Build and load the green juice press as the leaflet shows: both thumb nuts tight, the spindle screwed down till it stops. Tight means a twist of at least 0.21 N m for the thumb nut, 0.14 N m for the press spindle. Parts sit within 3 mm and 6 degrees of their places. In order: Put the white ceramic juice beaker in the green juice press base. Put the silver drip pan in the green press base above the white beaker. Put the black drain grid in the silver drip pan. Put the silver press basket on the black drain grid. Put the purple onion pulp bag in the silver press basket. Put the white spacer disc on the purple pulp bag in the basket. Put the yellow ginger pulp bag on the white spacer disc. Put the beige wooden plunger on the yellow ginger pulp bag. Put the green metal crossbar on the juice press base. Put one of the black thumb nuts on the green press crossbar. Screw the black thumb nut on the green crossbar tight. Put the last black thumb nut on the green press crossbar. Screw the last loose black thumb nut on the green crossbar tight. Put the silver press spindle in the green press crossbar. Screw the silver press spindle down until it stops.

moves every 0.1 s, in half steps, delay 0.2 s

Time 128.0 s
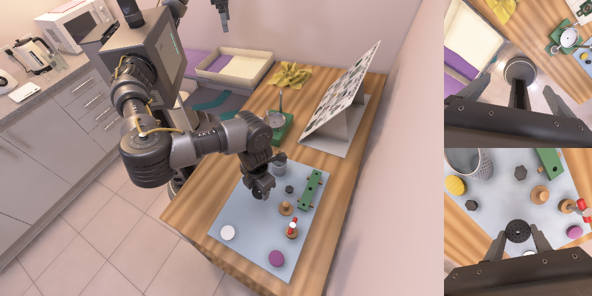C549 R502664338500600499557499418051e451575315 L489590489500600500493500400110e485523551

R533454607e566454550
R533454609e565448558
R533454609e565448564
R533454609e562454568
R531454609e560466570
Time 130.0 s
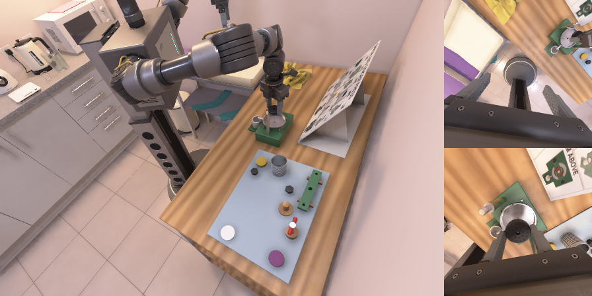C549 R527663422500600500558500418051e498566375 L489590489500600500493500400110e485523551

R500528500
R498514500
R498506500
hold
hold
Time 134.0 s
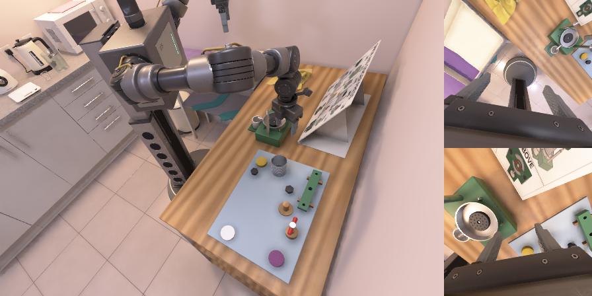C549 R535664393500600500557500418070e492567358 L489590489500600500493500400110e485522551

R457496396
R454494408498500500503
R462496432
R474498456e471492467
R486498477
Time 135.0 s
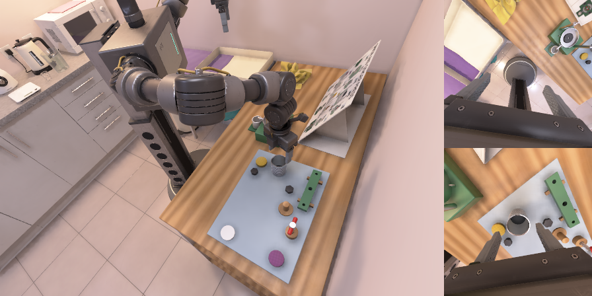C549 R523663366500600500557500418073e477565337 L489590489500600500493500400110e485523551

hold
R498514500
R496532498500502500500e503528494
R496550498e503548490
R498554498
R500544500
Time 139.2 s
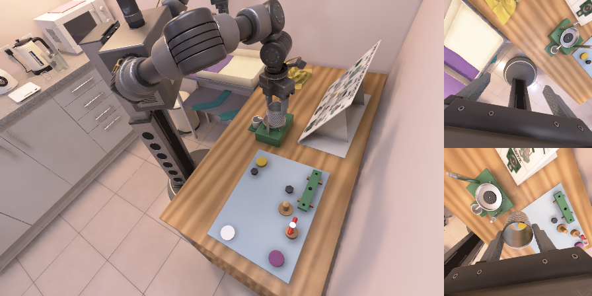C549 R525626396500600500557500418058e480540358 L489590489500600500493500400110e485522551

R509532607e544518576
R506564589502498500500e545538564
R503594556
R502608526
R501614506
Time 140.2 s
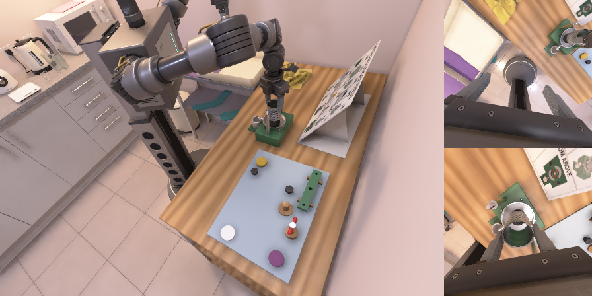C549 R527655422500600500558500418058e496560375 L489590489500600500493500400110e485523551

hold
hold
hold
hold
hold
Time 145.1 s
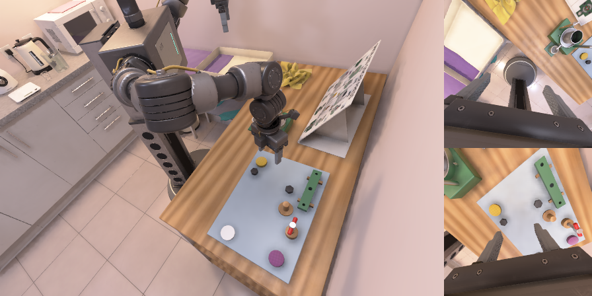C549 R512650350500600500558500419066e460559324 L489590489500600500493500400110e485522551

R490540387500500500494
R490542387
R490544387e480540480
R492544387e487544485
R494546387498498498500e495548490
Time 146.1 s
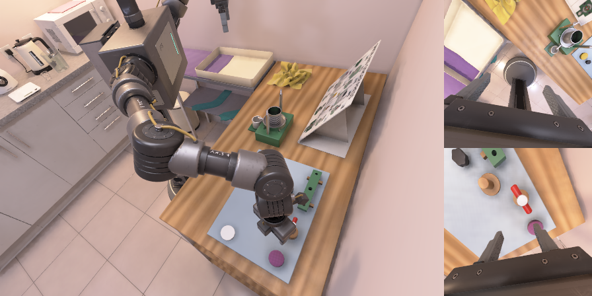C549 R507671295500600500559500419063e455580317 L489590489500600500493500400110e485523551

R502510474498500498495
R501504488e508516505
R501502494500500500500e504514502 Le502500500
hold
hold
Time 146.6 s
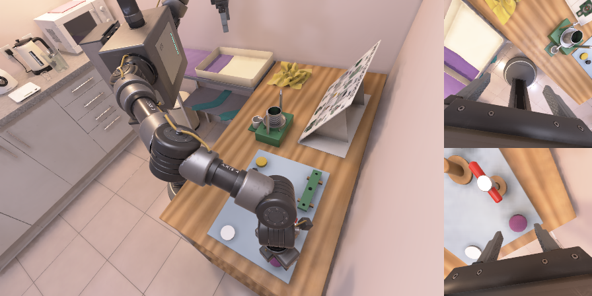C549 R507674285500600499559499419061e459585319 L489590489500600500493500400110e486522551

R502496502
hold
hold
hold
R500522502
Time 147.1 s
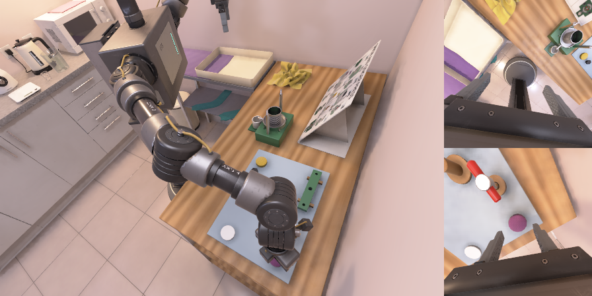C549 R507675285500600500559500419061e459585319 L489590489500600500493500400110e485523551

R500542502
R498550502
R500542500
R498528502
R500514500
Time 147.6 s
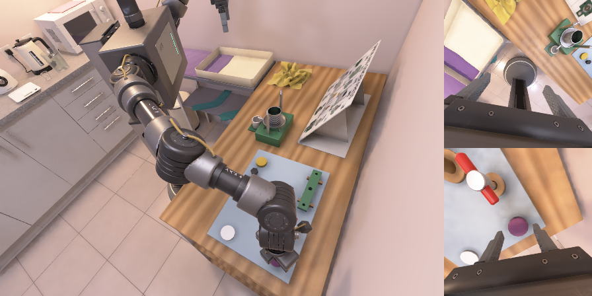C549 R507682286500600500559500420061e460590320 L489590489500600500493500400110e485523551

R500504500
hold
hold
R500500500500500500481
hold
hold
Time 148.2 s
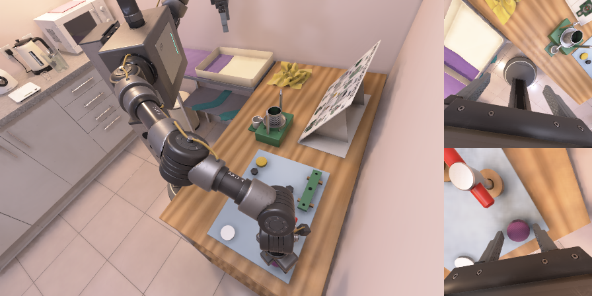C549 R507685286500600500559500419061e461592320 L489590489500600500493500400110e485523551

hold
hold
R500498502500500500496
hold
hold
R500500500
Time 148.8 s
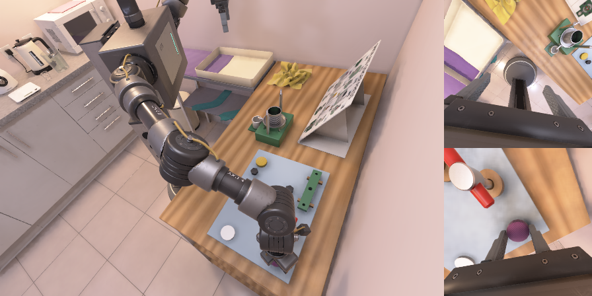C549 R507685286500600500559500419046e461592320 L489590489500600500493500400110e485523551

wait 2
R499480510
R502460526
R503442556
R505438585
R505440603
R506446611e477466488
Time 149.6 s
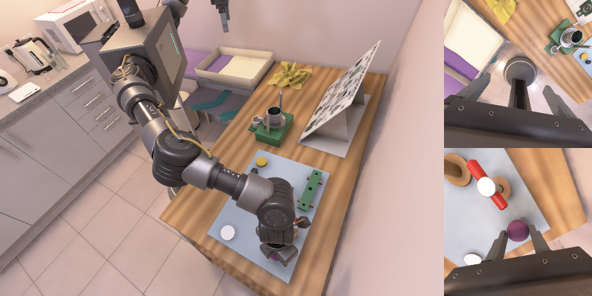C549 R507678293500600499559500419046e454585316 L489590489500600500493500400110e485523551

R508452615e492466497
R508454615e507464507
R510454617502502500500e517458514
R508454617e523456518
R510454617e532458525
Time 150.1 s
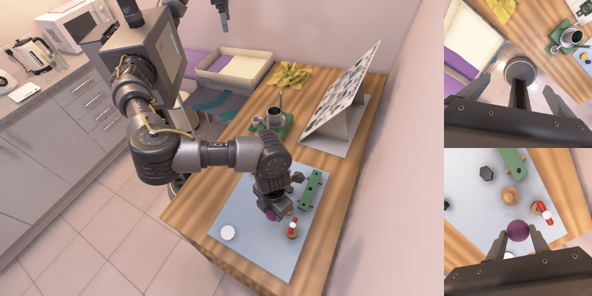C549 R509665320500600499559499419046e452576316 L489590489500600500493500400110e485523551

R512454617e539454532
R512456615e545454538
R514458616e550456545
R516458618e554460551
R518458618e557452561
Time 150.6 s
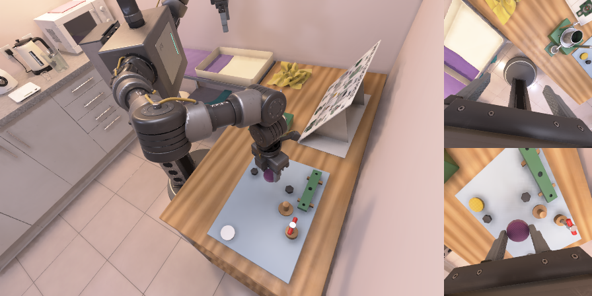C549 R512654348501600499558499419046e462565323 L489590489500600500493500400110e485523551

R518460616500502502500e556452567
R520460616e556458571
R522462616e556468573
R524462615e551460581
R526464615e546452590
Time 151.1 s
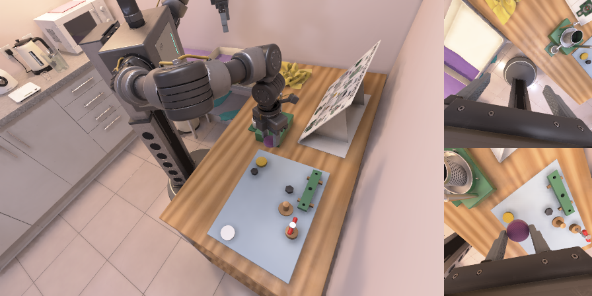C549 R517644376500600499558499418046e476555340 L489590489500600500493500400110e485523551

R526464615e542458594
R524466617e540472592
R526472617e540484594
R526498613e542502592
R523528600e543520586
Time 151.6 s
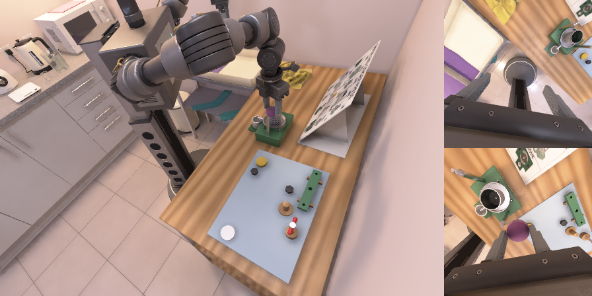C549 R523635405500600499558500418046e487546363 L489590489500600500493500400110e485523551

R516564568e537542557
R507588533e530556527
R501582506
R500558498
R500530496500502498500
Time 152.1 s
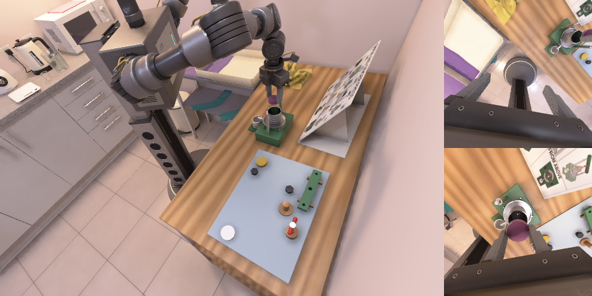C549 R527647423499600499558500418046e495556376 L489590489500600500493500400110e485523551

R498516500
hold
hold
R500500498
hold
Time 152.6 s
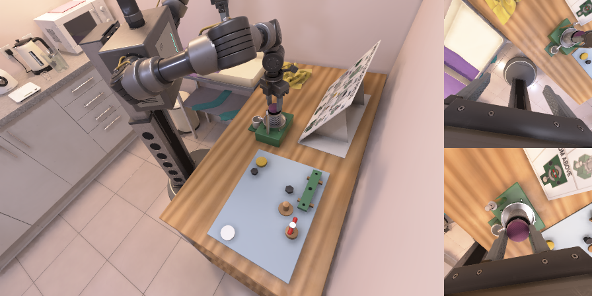C549 R527653422500600499557499418046e496559376 L489590489500600500493500400110e485523551

hold
hold
hold
R498504500
R498508500
R498510498
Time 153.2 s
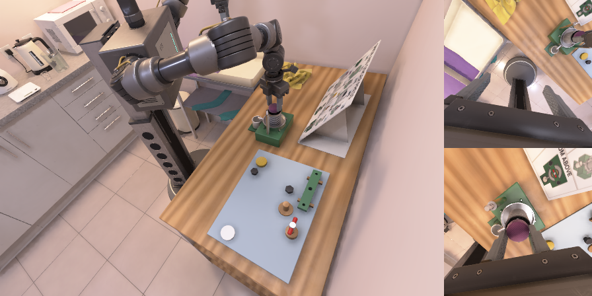C549 R527654422500600499557499418046e496559376 L489590489500600500493500400110e485523551

R500510498
R500510498
R500510500
R500510500
R500510500
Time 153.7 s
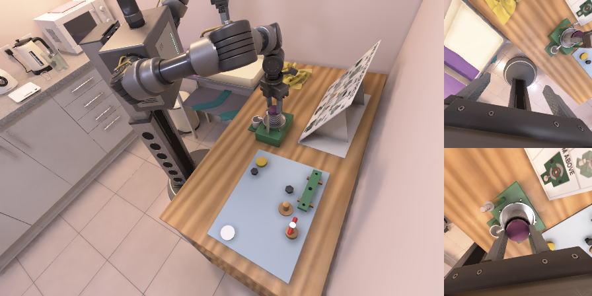C549 R527656422500600499557499418046e497561375 L489590489500600500493500400110e485523551

hold
hold
hold
R498500502502500500514
R498500500502500500511
R500500500
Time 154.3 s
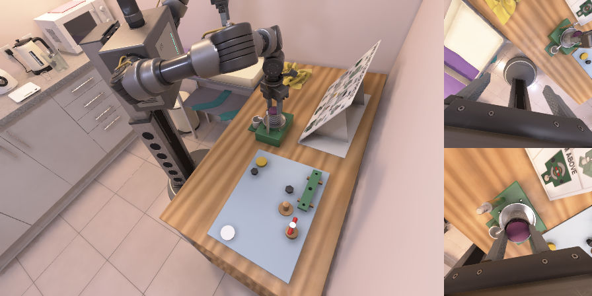C549 R527658422500600500557500418046e497562375 L489590489500600500493500400110e485523551

hold
hold
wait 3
R498476500
R498450500
R498416496e480440496
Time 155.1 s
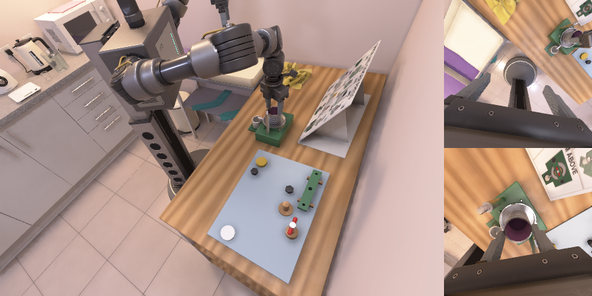C549 R527658422500600500557500418057e497561375 L489590489500600500493500400110e485523551

R491404485
R478416454
R461448422500500500504
R451482397
R445506391e448498401
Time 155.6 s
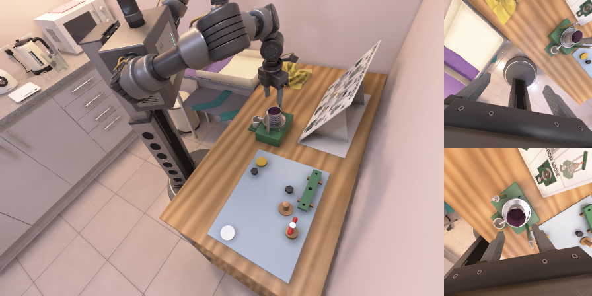C549 R524639417500600500557500418057e489549366 L489590489500600500493500400110e485523551

R445522391500502502500e448508405
R445528395
R445530395
R447532395
R447534393498502500500
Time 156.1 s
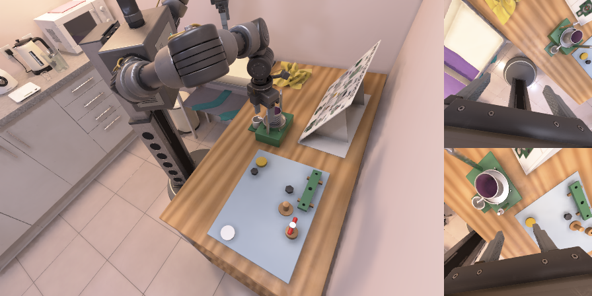C549 R511641391500600500556500417061e476551342 L489590489500600500493500400110e485523551

R447536395e427528421
R447538397
R449540399500502502500
R449542399
R449546399500502500504
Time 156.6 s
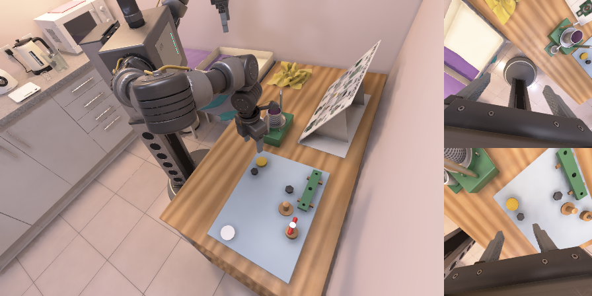C549 R498650365500600500556500417061e457560322 L489590489500600500493500400110e485523551

R449548399
R449548399e412546454
R449546399498500500497e413542462
R448548401498502500500e414550468
R450550401e420558475
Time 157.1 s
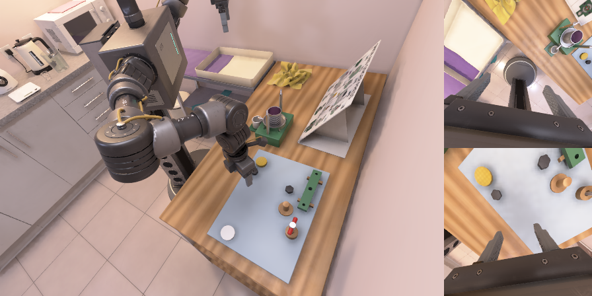C549 R486662340500600501555500416065e435572309 L489590489500600500493500400110e485523551

R450552401e422558479
R452550403e429550484
R455544414
R468532435
R480520458500502500505
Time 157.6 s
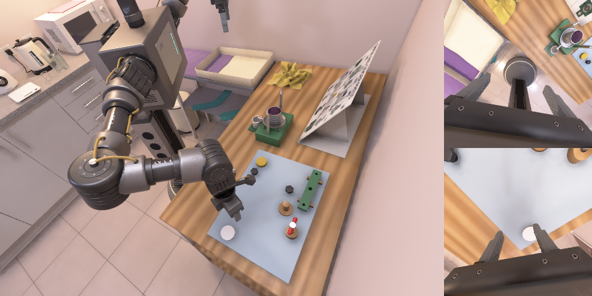C549 R473674316500600500554500416062e417585305 L489590489500600500493500400110e485523551

R490512477
R495506488
hold
R500500500498500500497
hold
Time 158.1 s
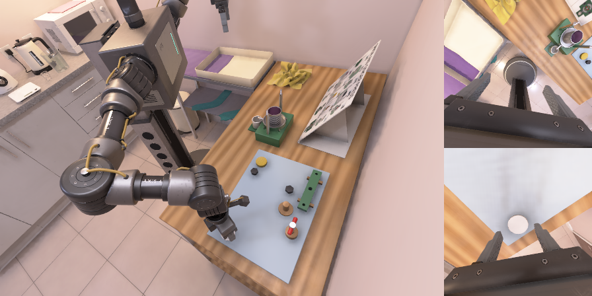C549 R469678308500600500553500415067e414586304 L489590489500600500493500400110e485523551

hold
hold
hold
hold
R498520500
R498538502
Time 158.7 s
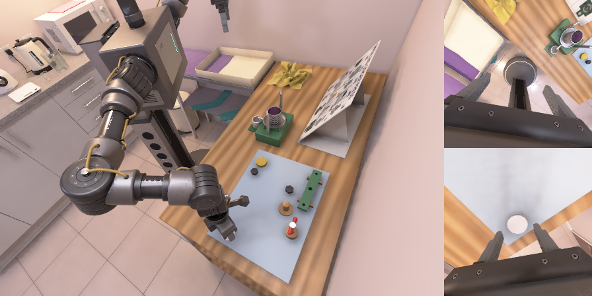C549 R469678308500600500554500416064e414586304 L489590489500600500493500400110e485523551

R498546502
R500536502
R500524500
R500512500
Re498506502
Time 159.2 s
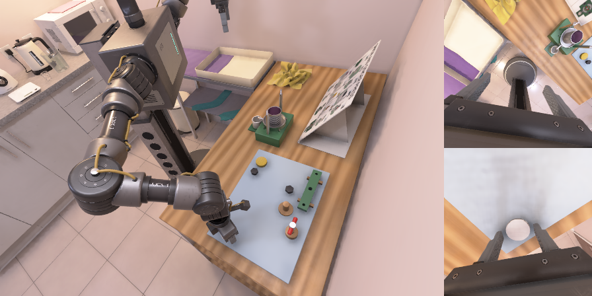C549 R469687308500600500553500416064e417587305 L489590489500600500493500400110e485523551

R500502502
hold
R500500500500500500481
hold
hold
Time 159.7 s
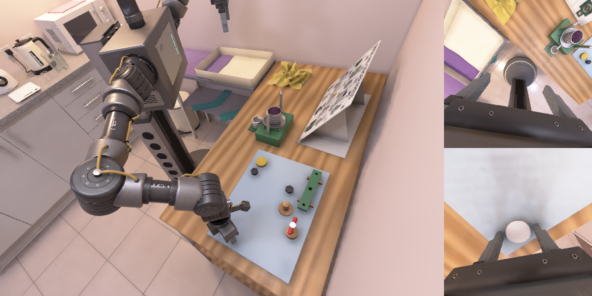C549 R469688308500600500554500416064e417588305 L489590489500600500493500400110e485523551

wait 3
R500500500500500500495
hold
hold
R503480508
R510462521
R524444546
R536440571
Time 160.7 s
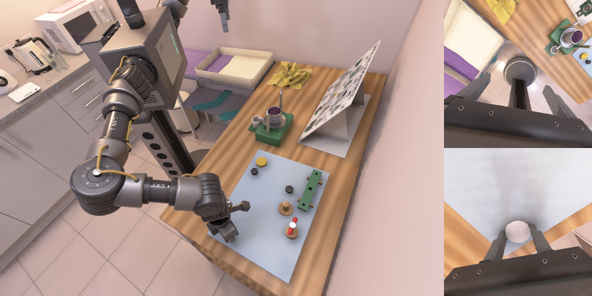C549 R469686309500600500554500416049e416587305 L489590489500600500493500400110e485523551

R544440588502498500500
R548446595
R548450597
R548452599
R548452599500498500500
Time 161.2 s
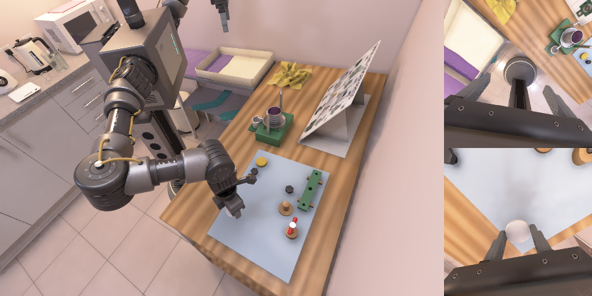C549 R479672327500600500554500416049e428582306 L489590489500600500493500400110e485523551

R550452599e591454534
R550452599e593440542
R550454597e592440550
R550454599e588450554
R550454599502498500500e585446564
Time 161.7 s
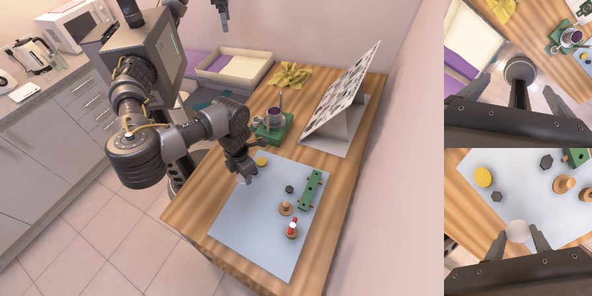C549 R491660351501600500555499416049e450571315 L489590489500600500493500400110e485523551

R550454599e580440571
R550454597e574442575
R550454599500498500500
R550456599
R550456599
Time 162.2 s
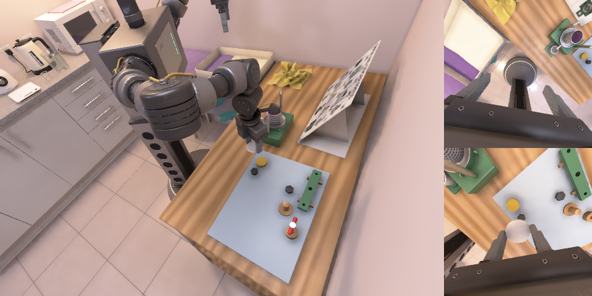C549 R503649375500600500555500417049e470558332 L489590489500600500493500400110e485523551

R549456601e555462587
R550456599e546448596
R550458599500498500500e541450600
R551464601e539466600
R549478601e540486596
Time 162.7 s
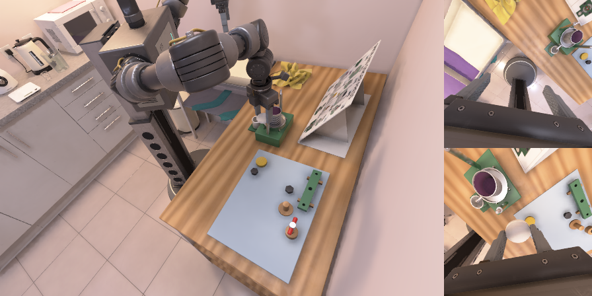C549 R516638399500600500556500417049e483547355 L489590489500600500493500400110e485523551

R546510590e542510588
R538548574500498498500e542534572
R522580542e537554541
R509592517e529568511
R500576500
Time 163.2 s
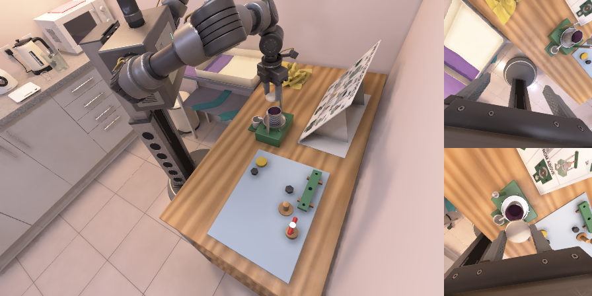C549 R526640421500600499557500418049e493551375 L489590489500600500493500400110e485523551

R498554496502500500500
R500526498
R500514500
hold
hold
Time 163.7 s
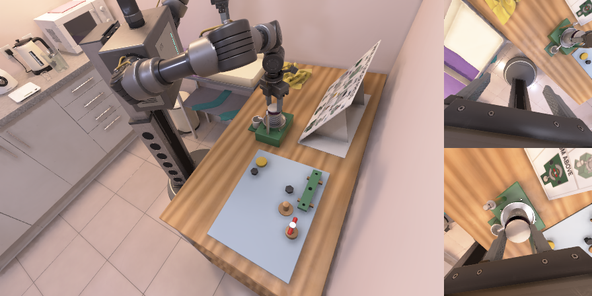C549 R527654422500600500557500418049e496560375 L489590489500600500493500400110e485523551

hold
hold
hold
hold
R500502500
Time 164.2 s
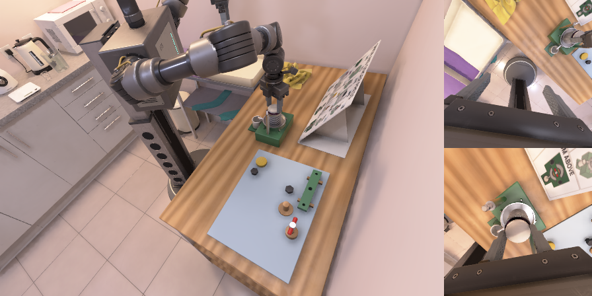C549 R527655422500600500557500418049e496561375 L489590489500600500493500400110e485523551

R500504500
R500508500
R500508500
R500508500
R500508500
hold
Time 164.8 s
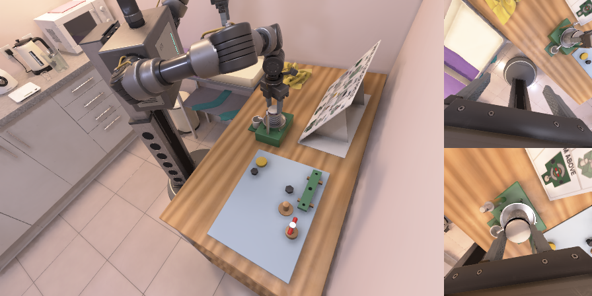C549 R527657422500600500557500418049e497562375 L489590489500600500493500400110e485523551

hold
hold
R500500500500500500514
R500500500500500500511
hold
hold
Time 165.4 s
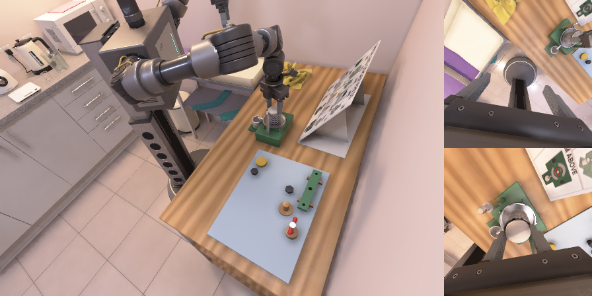C549 R527657422500600500557500418060e497562375 L489590489500600500493500400110e485523551

hold
hold
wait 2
R498480500
R498454500
R498420498
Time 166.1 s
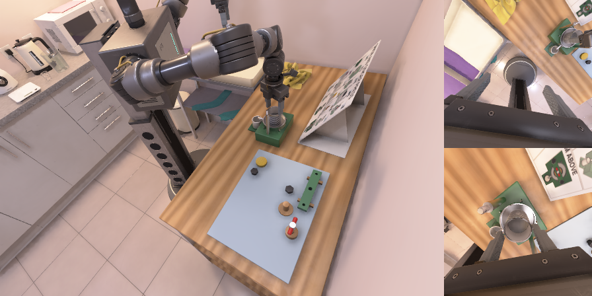C549 R527657422500600500557500418060e497562375 L489590489500600500493500400110e485523551

R497402492
R485406467e465434469
R469428437498498500500
R460472410498496500500
R455510400
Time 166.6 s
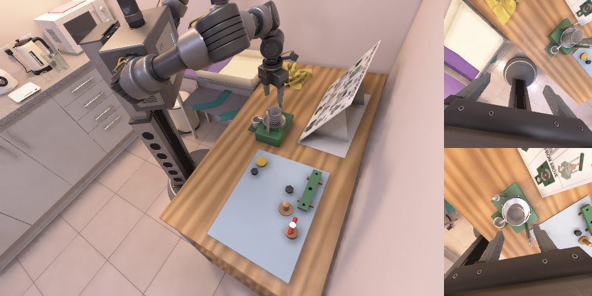C549 R524636416501600500558500418060e490548368 L489590489500600500493500400110e485523551

R455542400500496502500
R456558406e465534415
R459572416e469542423
R465578423500498500500e472548433
R466588429500496500500e475556440
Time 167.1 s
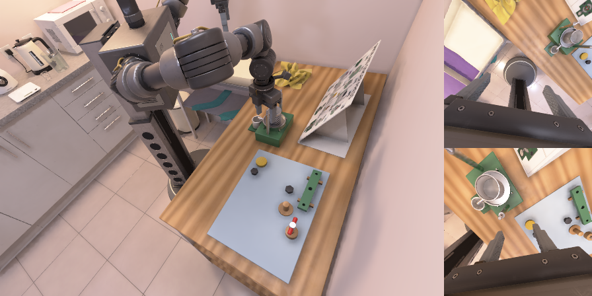C549 R514646393500600500560500420060e480554347 L489590489500600500493500400110e485523551

R472592435
R476596450
R483592464
R490572479
R497548492
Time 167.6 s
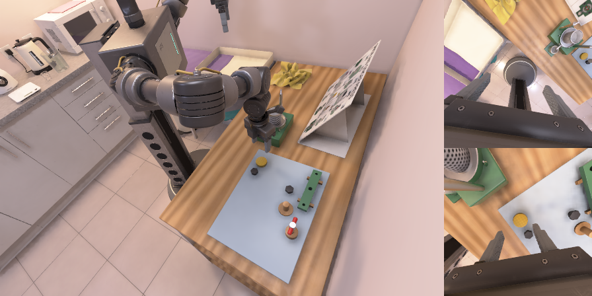C549 R507668378500600500561500421060e476569335 L489590489500600500493500400110e485523551

R500526498e501528494
R500514500e499524494
Re498514496
R500502500
hold
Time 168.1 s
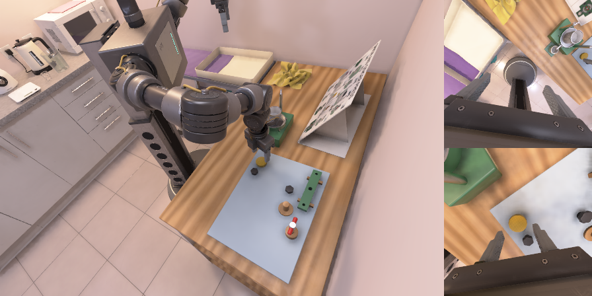C549 R507676377500600500561500421060e477576334 L489590489500600500493500400110e485523551

hold
hold
R500520502
R500538504
R500546502
R500538500500498500500
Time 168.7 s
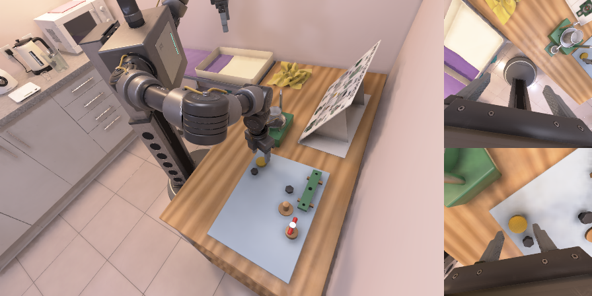C549 R507679378500600500561500421060e477578335 L489590489500600500493500400110e485523551

R500526500
R498514500
R500506500
hold
R500500500
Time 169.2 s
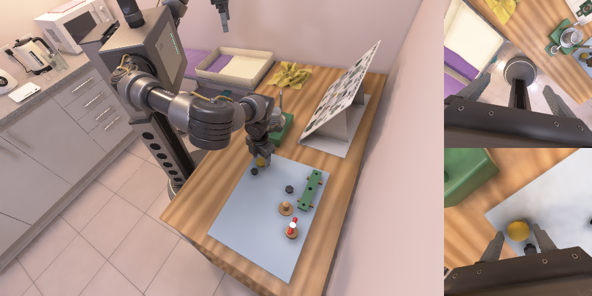C549 R507685378500600500562500421060e478582335 L489590489500600500493500400110e485523551

R500498500500500500482
hold
hold
hold
hold
